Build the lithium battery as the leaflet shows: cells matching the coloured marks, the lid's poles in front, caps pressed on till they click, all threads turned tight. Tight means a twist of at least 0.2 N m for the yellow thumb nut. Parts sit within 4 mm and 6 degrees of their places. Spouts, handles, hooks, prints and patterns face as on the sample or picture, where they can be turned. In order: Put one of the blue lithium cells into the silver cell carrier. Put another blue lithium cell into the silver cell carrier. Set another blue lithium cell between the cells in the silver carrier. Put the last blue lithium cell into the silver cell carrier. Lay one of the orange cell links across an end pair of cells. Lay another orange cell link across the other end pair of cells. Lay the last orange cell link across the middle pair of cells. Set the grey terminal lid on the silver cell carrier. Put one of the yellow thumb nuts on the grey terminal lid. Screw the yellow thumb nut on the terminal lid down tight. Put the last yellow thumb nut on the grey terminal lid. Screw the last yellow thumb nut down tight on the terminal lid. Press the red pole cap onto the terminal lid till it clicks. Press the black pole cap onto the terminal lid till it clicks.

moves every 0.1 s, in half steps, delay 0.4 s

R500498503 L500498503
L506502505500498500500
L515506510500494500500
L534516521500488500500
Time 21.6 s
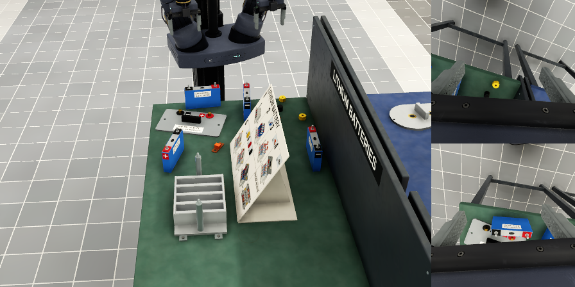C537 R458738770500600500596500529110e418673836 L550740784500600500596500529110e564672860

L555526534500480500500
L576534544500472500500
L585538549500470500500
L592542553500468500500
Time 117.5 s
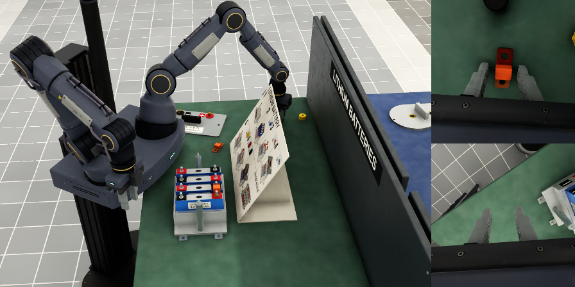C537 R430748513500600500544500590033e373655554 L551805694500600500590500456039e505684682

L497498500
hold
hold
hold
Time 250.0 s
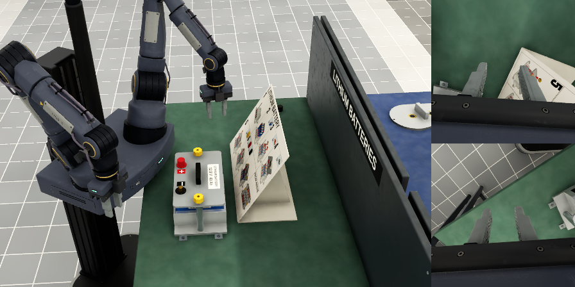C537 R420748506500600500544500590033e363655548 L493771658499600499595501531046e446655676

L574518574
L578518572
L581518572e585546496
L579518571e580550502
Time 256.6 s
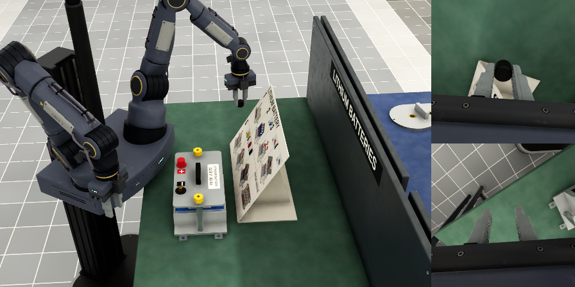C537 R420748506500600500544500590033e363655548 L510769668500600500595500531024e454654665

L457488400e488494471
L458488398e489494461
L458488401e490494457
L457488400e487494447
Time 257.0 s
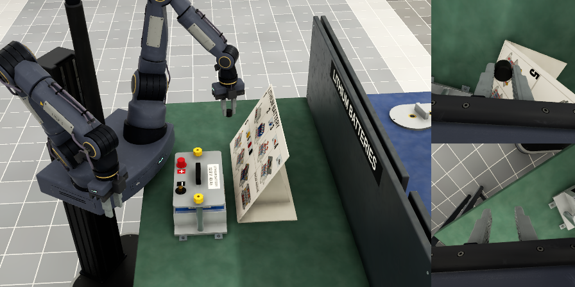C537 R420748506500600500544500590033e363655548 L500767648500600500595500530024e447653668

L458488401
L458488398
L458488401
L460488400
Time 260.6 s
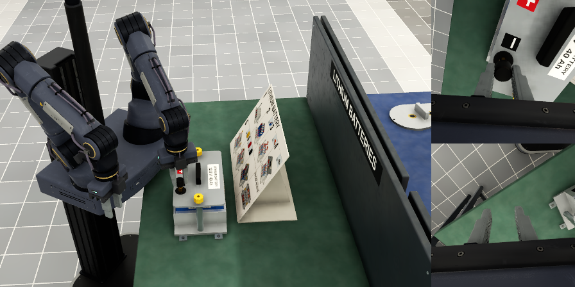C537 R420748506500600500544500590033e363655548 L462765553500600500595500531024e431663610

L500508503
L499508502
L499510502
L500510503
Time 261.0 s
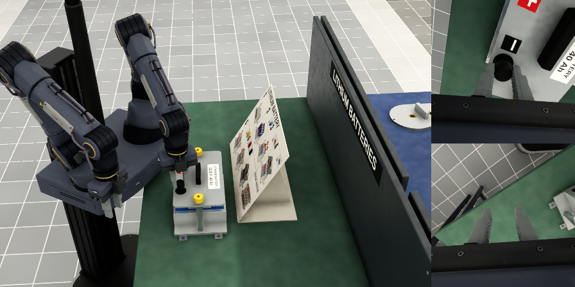C537 R420748506500600500544500590033e363655548 L462768553500600500595500531024e431663609

L499510504
L499508504
L499510504
L499514504
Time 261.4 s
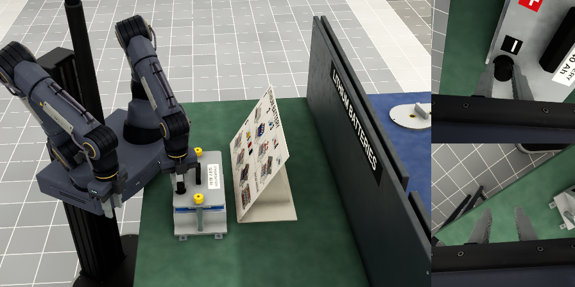C537 R420748506500600500544500590033e363655548 L462770553500600500595500531024e431664608

L499518504
hold
hold
L500510503
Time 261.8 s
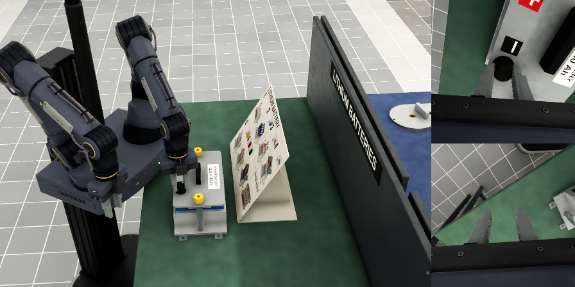C537 R420748506500600500544500590033e363655548 L462771553500600499595500531024e432664608

L500506503
L500500503
L500496503
hold
L500494503
hold
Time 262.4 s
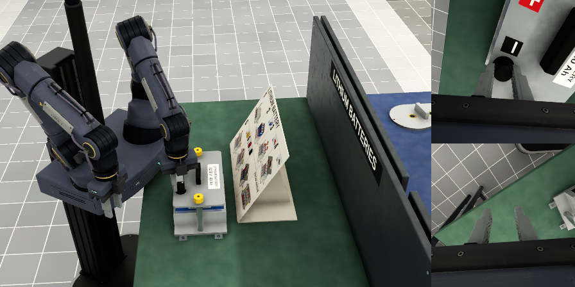C537 R420748506500600500544500590033e363655548 L462771553500600500595500531024e432664608

hold
L499498504
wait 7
L500498503500500500511
hold
hold
hold
hold
hold
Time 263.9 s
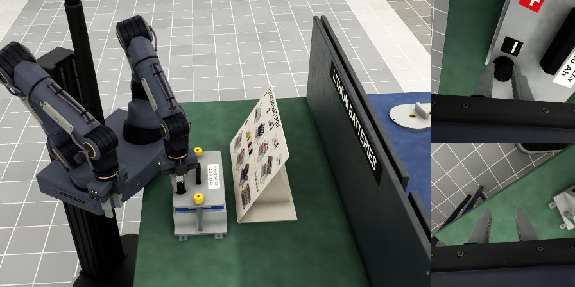C537 R420748506500600500544500590033e363655548 L462771553500600500595500531024e432664608

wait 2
L497486503
L499468504
L502446510
L506432518500500500525
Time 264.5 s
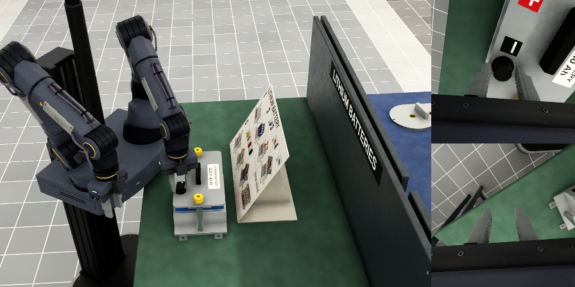C537 R420748506500600500544500590033e363655548 L462770553500600500595500531035e432664608

L515436544
L525452572
L534466592
L536474599e513474577
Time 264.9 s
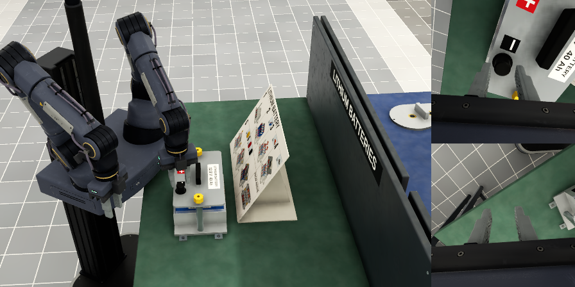C537 R420748506500600500544500590033e363655548 L462762554500600500595500531035e431660614

L531480590e510480569
L522486569
L516490548
L511492530
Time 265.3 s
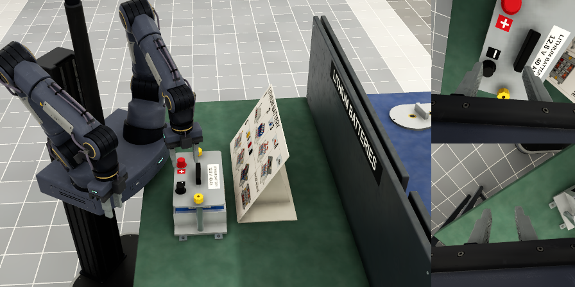C537 R420748506500600500544500590033e363655548 L468753570500600499595500530060e434654631

L505496515
hold
hold
hold
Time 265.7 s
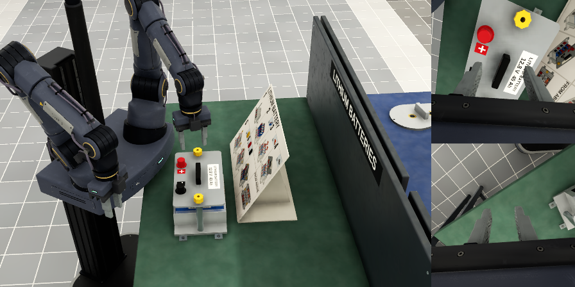C537 R420748506500600500544500590033e363655548 L473750583500600499595500531060e436652640

hold
hold
hold
hold
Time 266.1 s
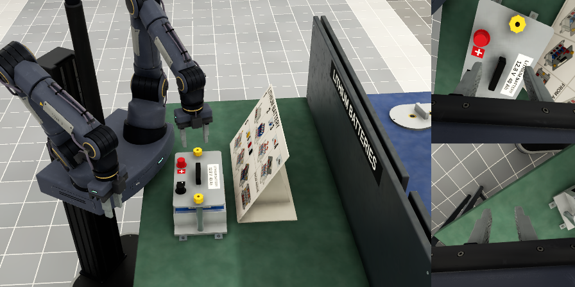C537 R420748506500600500544500590033e363655548 L473750584500600500595500531060e436652640

hold
hold
hold
hold
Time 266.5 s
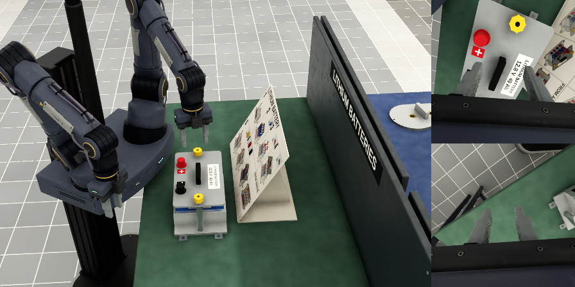C537 R420748506500600500544500590033e363655548 L473750584500600500595500531060e436652640

hold
hold
hold
hold
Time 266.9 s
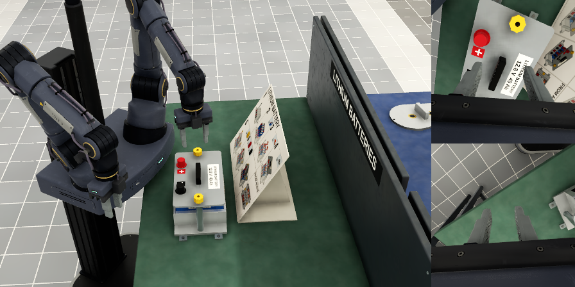C537 R420748506500600500544500590033e363655548 L473750584500600500595500531060e436652640

done
